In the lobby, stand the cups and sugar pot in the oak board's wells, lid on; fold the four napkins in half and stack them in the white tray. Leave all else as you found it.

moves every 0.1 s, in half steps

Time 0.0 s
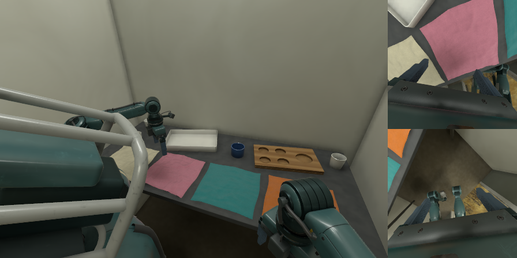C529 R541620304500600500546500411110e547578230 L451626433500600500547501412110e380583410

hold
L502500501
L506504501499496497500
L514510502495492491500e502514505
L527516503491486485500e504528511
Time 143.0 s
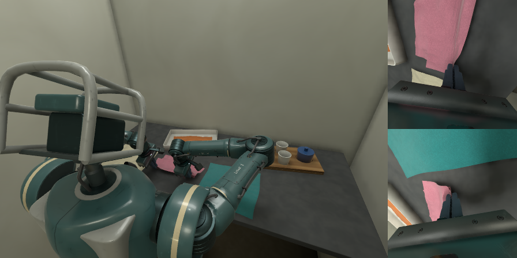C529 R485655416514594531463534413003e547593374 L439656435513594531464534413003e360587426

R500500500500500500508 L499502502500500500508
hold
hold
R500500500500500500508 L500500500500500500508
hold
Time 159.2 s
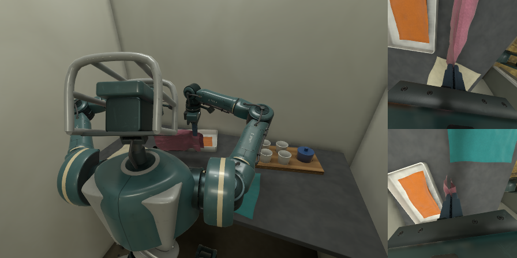C529 R494617446500600500482500402002e554579405 L446618455500600500481500402002e375572430

hold
hold
hold
hold
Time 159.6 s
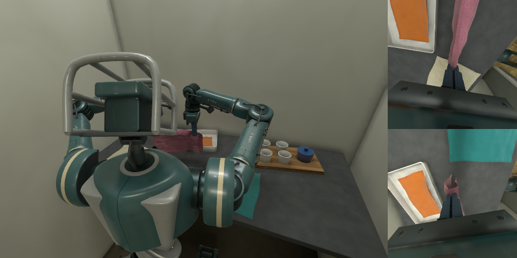C529 R493617446500600500482500402002e554579405 L445618454500600500481500402002e375572430

hold
hold
hold
hold
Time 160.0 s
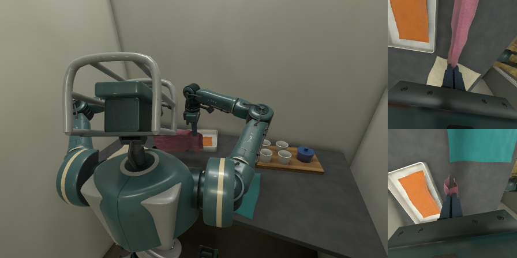C529 R493617446500600500482500402002e554579405 L445618454500600500481500402002e375572430

hold
R502500510 L503500508502498501500
R508500521504498500500 L508500521504496500500
R515502539507498499500 L515500539507496499500
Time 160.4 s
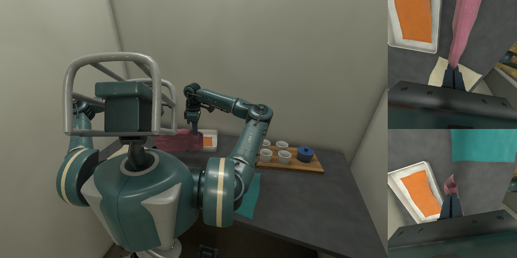C529 R494617449500600502482502402002e554579406 L446618457500600502483502401002e376572431

R521502557510498498500 L520500554509498500500
R525502568512498499500 L523502562512498499500
R527502573513496499500 L525502568514498497500
R527502573514496497500 L527500568514498497500e537498510
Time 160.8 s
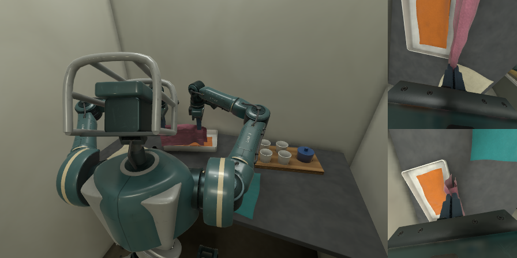C529 R500617463501600510484510402002e552580407 L451619471502599510484510402002e382573433

R525502572514498497500 L527500568513498499500e540496509
R525500572514498497500 L527498568514498497500e540498509
R527500573514498497500 L526500570514496497500
R525502572514498497500 L524500569514496497500
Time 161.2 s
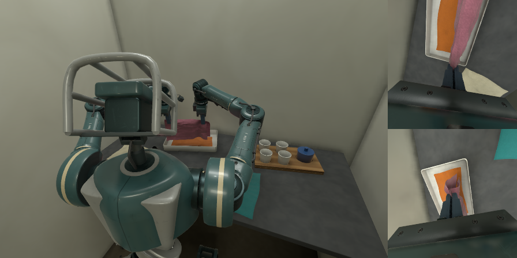C529 R505617478503598519486520403002e548581409 L457618485502598519487519403002e391573435

R527502573514498497500 L527500568514498497500
R525502572513496499500 L527500568514498497500
R525500572513496499500 L525500568514498497500
R525502568514498497500 L524502565513498499500
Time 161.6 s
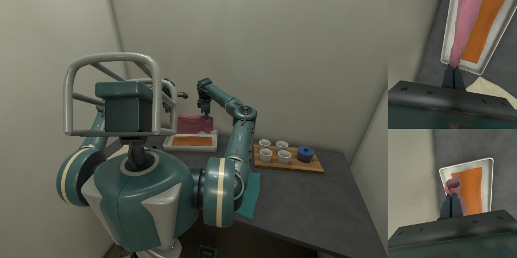C529 R510618492503596527488528405002e542583412 L462619498503596527488527405002e402576437

R521504562512498497500 L523504558513498499500
R514512548512500499500 L516512544512498499500e529506499
R506520531512500499500 L508520532512500499500e510508502
R500526515510500498500 L500524520510502498500e489510504
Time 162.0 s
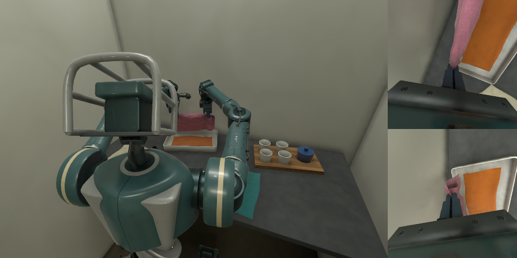C529 R514621503504593536489537408002e538585415 L465622508504593536489536407002e409578438

R497528507509500500500 L498530510508502497500
R494530504508502501500 L495530507507500499500
R495528502506502501500 L497528503507502499500
R497520501504502500500 L497520503
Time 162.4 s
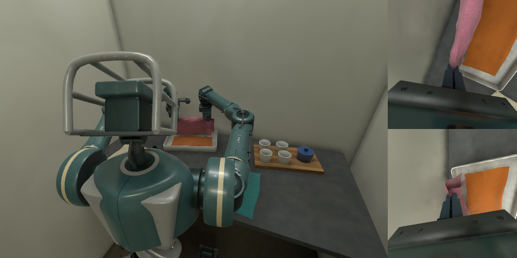C529 R513627504505591541488541410002e541588414 L464628510506591541488541410002e405581439

R497514501503500499500 L497514503504500500500
hold
hold
hold
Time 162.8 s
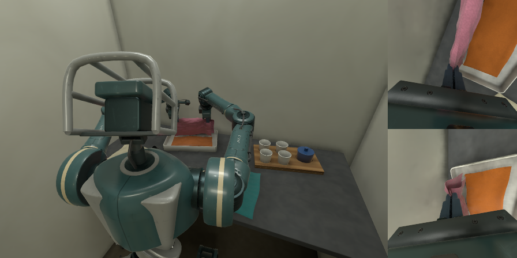C529 R513628504505591542488542410002e542589414 L464629510505591542488542410002e404582439

hold
hold
hold
R499500497
hold
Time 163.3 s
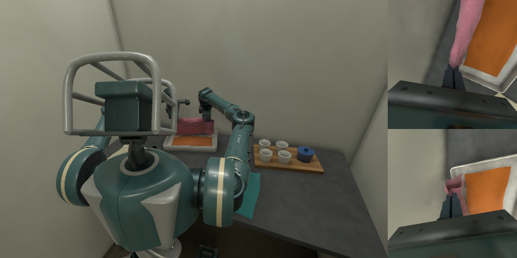C529 R513628504505591542488542410002e542589414 L464629510505591542489542410002e404582439

hold
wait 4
R500504500 L500504500
R500508500 L500510500
R501518498 L501518498
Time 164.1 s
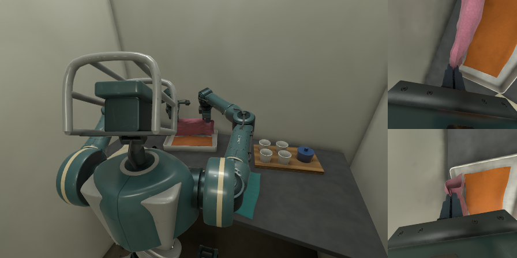C529 R513629503505591541488542410002e542589414 L464630510505591542488542410002e404582439

R500524496 L500524496
R500526491 L498526490
R497524486 L497526486
R496524479 L498524480
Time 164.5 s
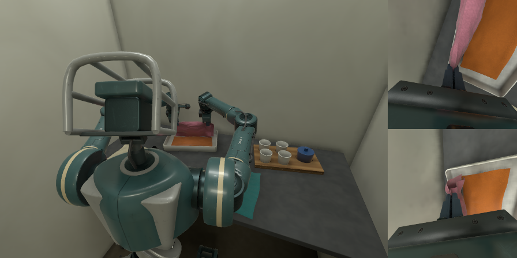C529 R512634502505591542488542410002e545591413 L464635508505591542489543410002e402584440

R498522475 L498522475
R496520474 L496520474e482494496
R496518474 L496520474
R496518474502500501500 L496518474
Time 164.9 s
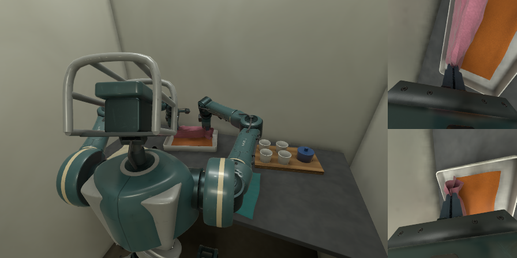C529 R511638496506591542488542410002e550593411 L463640503505590542489543410002e398583439

R498518475 L496518474
R498520475502500501500 L498520475
R497520477503500499500 L497520477503500499500
R497520477 L498522475
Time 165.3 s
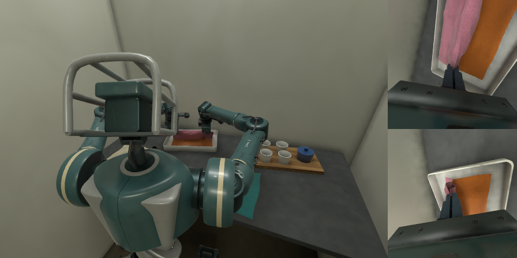C529 R511643491506590543488544411002e555594409 L463644498505590543489543411002e394584439

R495520476503500499500 L495520476503500499500
R498520475 L495520476
R498522475502500501500 L497522477502500501500
R497522477504500502500e515502491 L497522477504500500500
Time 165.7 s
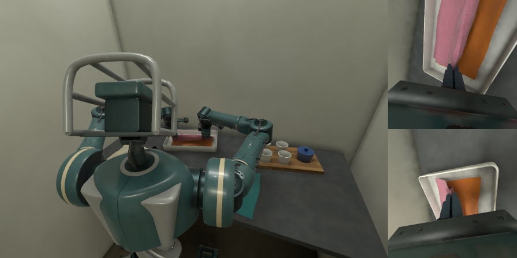C529 R510646486506589544488545411002e558595407 L462648493506590544489545411002e391585439

R496522479504500500500 L497522477
R496520479 L496522479
R497520481 L499522482
R499516487 L499516487502500501500
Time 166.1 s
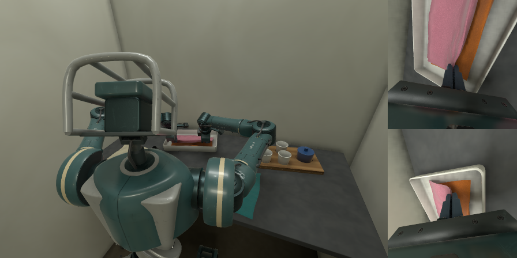C529 R510652481506588546488547412002e561596405 L461653488506589546489546412002e390586439

R500510491 L500510491
hold
R500502500
hold
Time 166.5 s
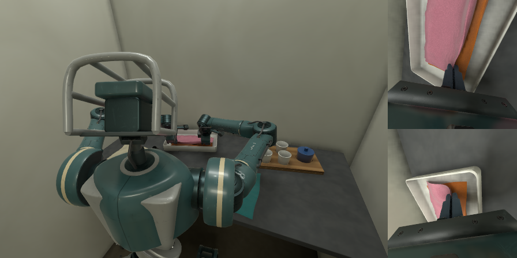C529 R510653480506588546488547412002e561597405 L461654487506588547489547412002e389586439

hold
R499500497 L498500499
R498500495 L499500497500502500500
R500500491 L498500495
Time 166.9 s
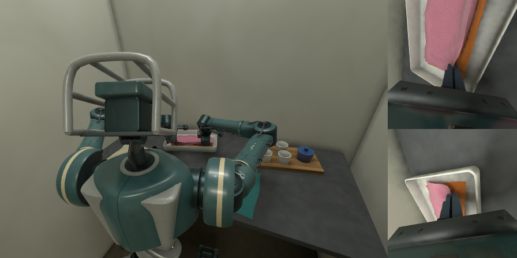C529 R509653480506588546488547412002e561597405 L461654487506588546488547412002e389586439

R500500489500502500500 L499500493500502500500
R500500491 L499502493500502500500
R498500495500502500500 L500502496
R499500497
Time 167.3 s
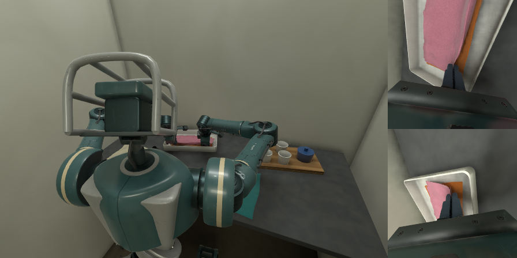C529 R509653478507589546487547412002e562597404 L461655485507588546487547413002e388586439

hold
hold
R500500500500500500510 L500500500500500500510
R500500500500500500508 L500500500500500500508
hold
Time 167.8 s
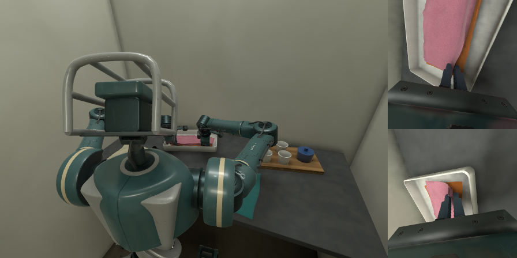C529 R509653478507589546487546412010e562597404 L461655485506588546487547413010e388586439

hold
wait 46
R500500500500500500508 L500500500500500500508
hold
hold
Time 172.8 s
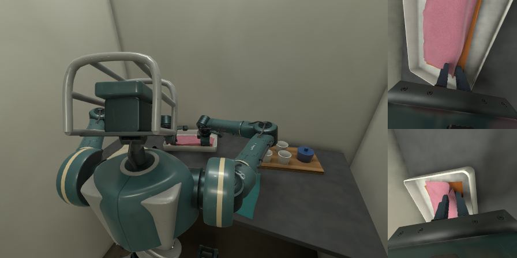C529 R509653478507589546487547412018e562597404 L461655485506588546487547413018e388586439

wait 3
R499496497 L499496497
R500492496 L498490495
R500482491 L498480490
R499474487 L499474487e494478493
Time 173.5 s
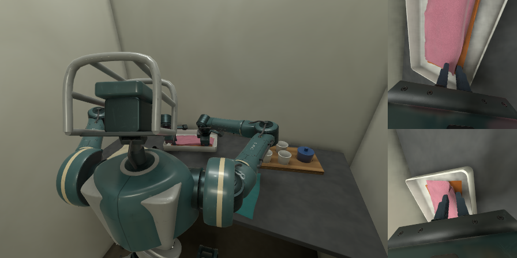C529 R509651476507589546487546412018e562596404 L461652484507588546487547413018e387585438

R498468484 L499470482
R497468481 L500468480500500500503
R497466477497500501500 L499466478496500500500
R502462470493500501511 L499464471491500500508
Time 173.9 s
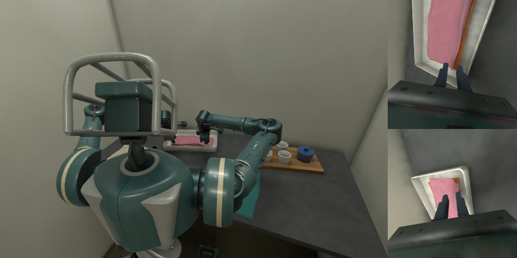C529 R508643472506589545487546412019e564592402 L460645479507589545487545412025e386581437

R505462459484500502500 L501462459484500502500
R506464446477500503513 L505464443477500503507
R504472430472500503500 L506474426473498506500
R506484415471498502506 L506486411472498505506e509482495
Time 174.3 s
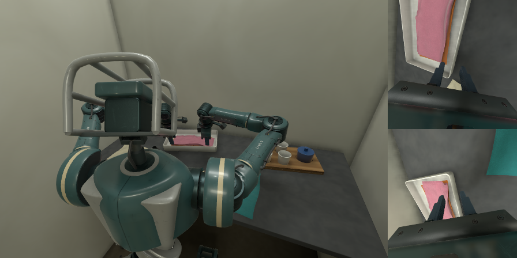C529 R509637459504595530486530406041e567588399 L461638466504595529487530405040e386577436

R508494407469496502500e521488477 L506494402470498504500e506486496
R507498403468496503506 L504498397470496504506e507492499
R507500405470498504500 L505500399471496502500e506498501
R506502411472498503500 L503500408472496503500
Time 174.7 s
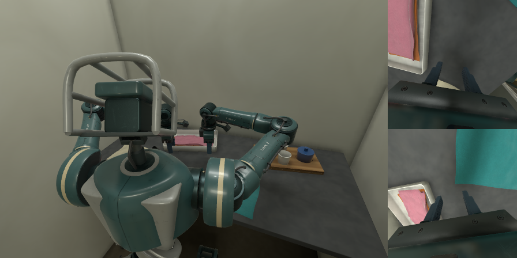C529 R511636439501600508488508401049e572587394 L462638445501600508489509401048e387575435

R503500434480498502500 L503500429479498504500
R502500460487498501500 L502502455486498503500
R502502481 L502502481
hold
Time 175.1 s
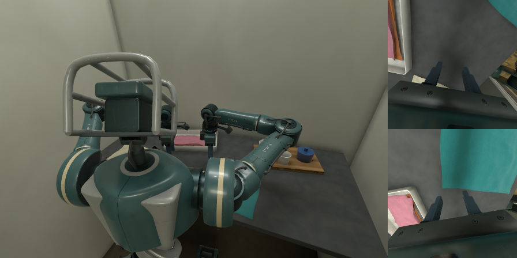C529 R511636431500600500490500401049e574587391 L463638436500600500490500401048e388576436

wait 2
L500500500
B499500499
B496496491
B491488477
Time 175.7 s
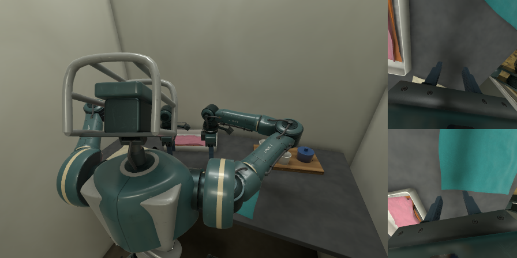C529 R513636429501600500488500401049e575588389 L465638435500600500488500401048e389576435

B485480460
B480474448
B477471441
B476470440
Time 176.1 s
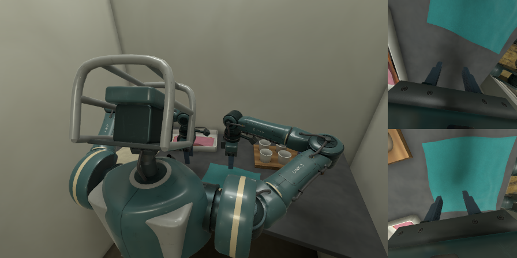C529 R535637408500600500473500404049e588588363 L488638422500600500473500404048e411576434

B478473444
B482477453
B488484467
B494493485
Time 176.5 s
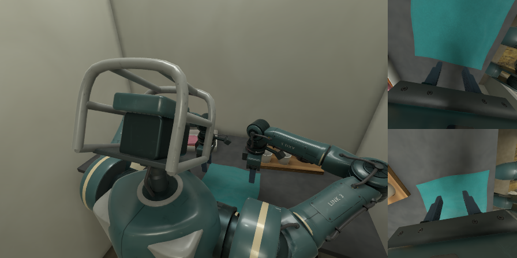C529 R550636389500600501461501408049e598588334 L506638408499600500461500408048e433576430

hold
hold
hold
hold
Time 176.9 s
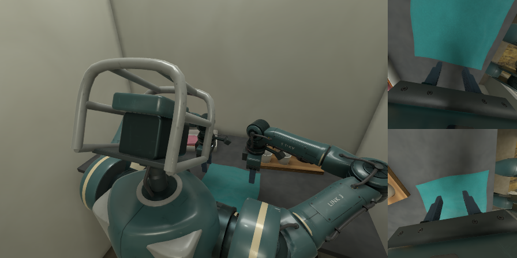C529 R550637390500600500461500408049e598588333 L505638409500600500461500408048e433576430

hold
R500506500 L500508500
R500516500500502500500 L502516501500502500500
R500532500 L502530501
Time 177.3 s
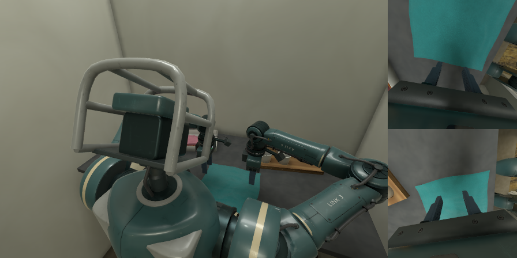C529 R550639390500600500461500408049e598588333 L505640409500600500461500408048e434576430

R499542502 L500542500
R501546503 L500548500
R499546502 L501546503
R500544500 L501542503
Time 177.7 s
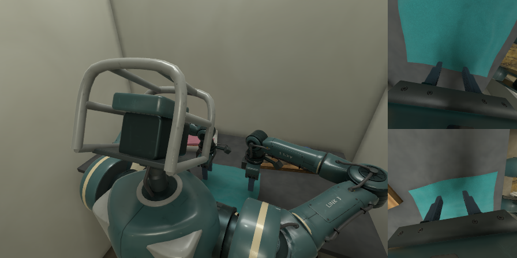C529 R550649390500600500460500408049e599593334 L505650409500600500461500408048e435581431

R500538500 L500538500
R500530500 L500530500e504508502
R500524500 L500524500
R500518500 L500516500
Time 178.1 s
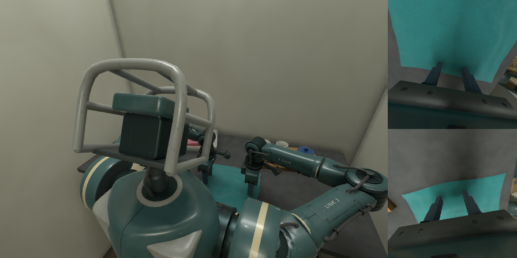C529 R550655390500600500460500408049e599596334 L505656409500600500461500408048e436584432

R500512500 L500512500
L500506500
hold
hold
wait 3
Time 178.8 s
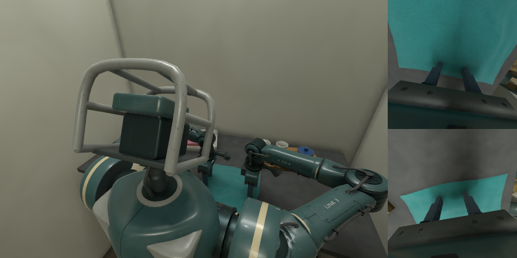C529 R550656390500600500460500408049e599597334 L505657409500600500461500408048e436585432

R501500503
hold
R500500500
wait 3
R500504500 L500502500
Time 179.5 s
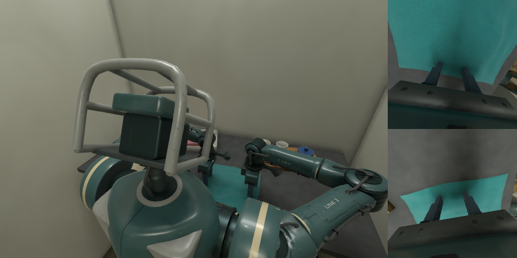C529 R550656390500600500460500408049e599597334 L505657409500600500461500408048e436585432

R500506500 L499506502
R498510499 L499508502
R498510499 L499508502
R498510499499498502500 L499508502
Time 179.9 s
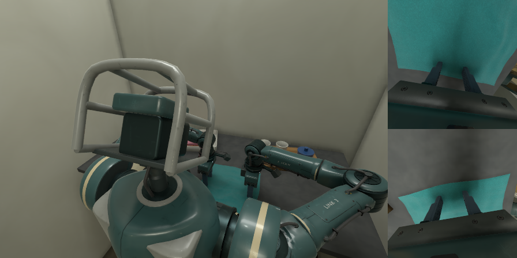C529 R550657390501600500460500408049e599598335 L505658410500600500461500408048e436585432

R500508500 L500508500
R500506500500500500500
L500504500
hold
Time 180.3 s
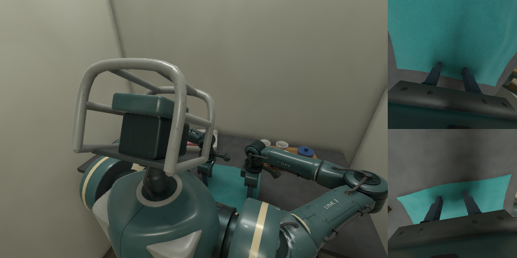C529 R550658390500600500461500408048e599598334 L505659410500600500461500408048e436586432

hold
R500504500500500500495 L500504500500500500496
hold
L500504500500500500497
hold
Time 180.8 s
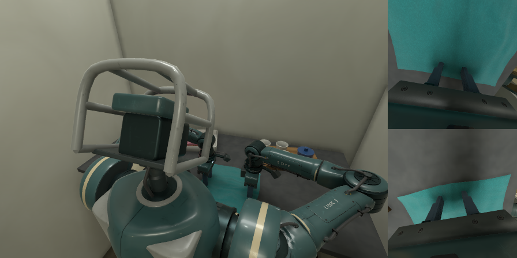C529 R550658390500600500461500408044e599598335 L505659410500600500461500408042e436586432

R500504500500500500494 L502504501500500500496
hold
hold
L500504500500500500497
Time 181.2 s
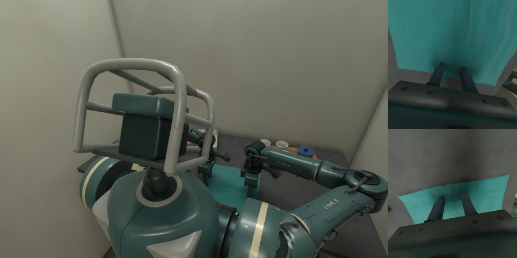C529 R550658390500600500461500408038e599598335 L505659410500600500461500408039e436586432

R501504503499500502494 L500504500500500500493
hold
R500504500
hold
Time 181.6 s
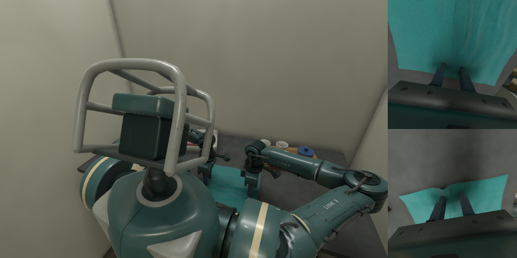C529 R550658390500600500461500408032e599598334 L505659410500600500461500408032e436586432

R500504500500500500496 L499504502498500499496
hold
L500504500
hold
hold
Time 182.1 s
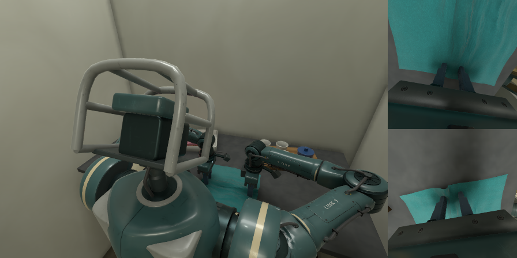C529 R550658390500600500461500408029e599598334 L505659410500600500461500408028e436586432

hold
hold
R500504500500500500495 L500506500500500500496
hold
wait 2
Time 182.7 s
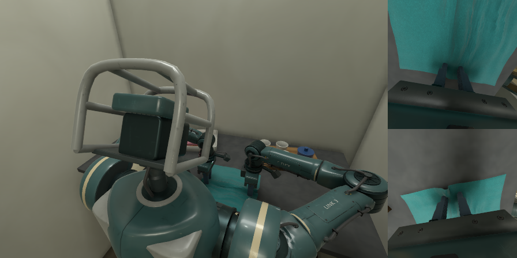C529 R550658390500600500461500408024e599598335 L505659410500600500461500408025e436586432

R500504500500500500496 L500506500500500500495
hold
hold
R500504500500502500495 L500506500499500502496
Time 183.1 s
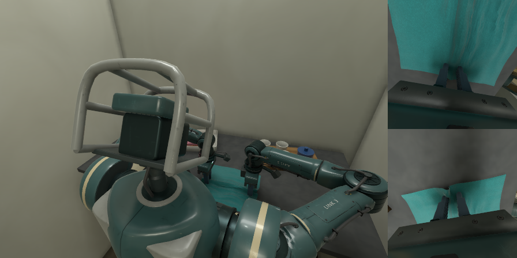C529 R550658390500600500461500408017e599598335 L505659410500600500461500408017e436586432

hold
L498506499500500500497
hold
hold
hold
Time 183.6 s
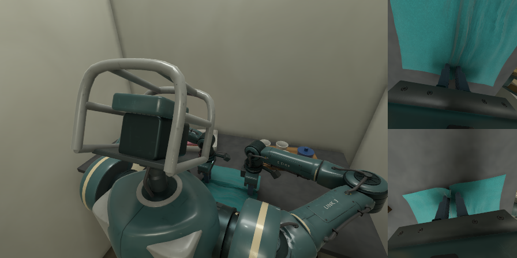C529 R550658390500600500460500408016e599598335 L505659410501600501461501408014e436586432

R500504500499500502494 L498506499499500502496
hold
R500504500500500500500
hold
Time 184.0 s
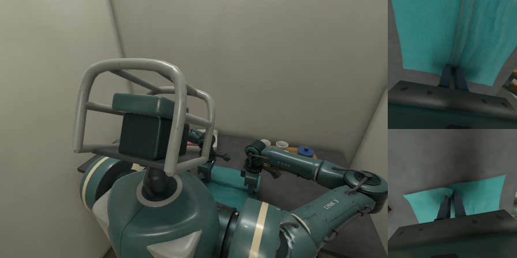C529 R550658390500600500460500408010e599598334 L505659410500600500461501408011e436586432

R500504500500500500497 L498506499499500502497
hold
L498506499499500502497
hold
